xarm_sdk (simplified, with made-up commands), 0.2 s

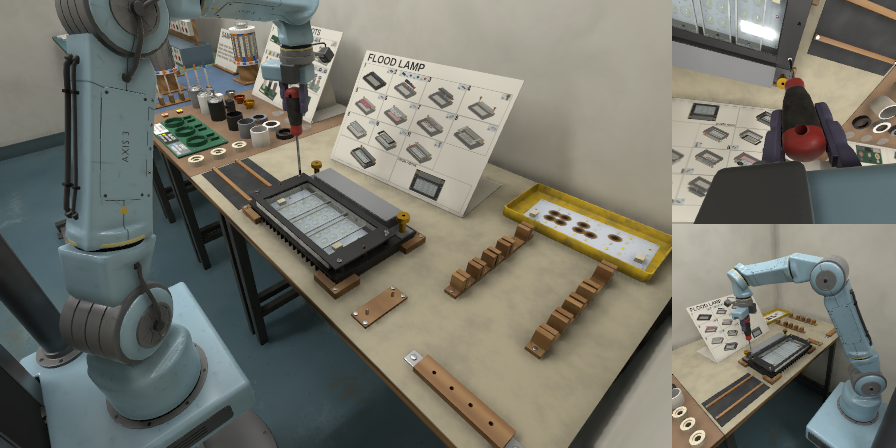R 522 178 220, 0 0 -100, -45 89 0, 31. Base. Camera 99 -479 499, 48 63 -61, 78 -63 -3
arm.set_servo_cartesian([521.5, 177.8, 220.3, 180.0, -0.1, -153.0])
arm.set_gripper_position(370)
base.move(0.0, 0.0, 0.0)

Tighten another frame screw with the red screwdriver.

arm.set_servo_cartesian([523.6, 184.3, 225.4, 180.0, -0.1, -131.7])
arm.set_gripper_position(298)
base.move(0.0, -0.1, 0.0)
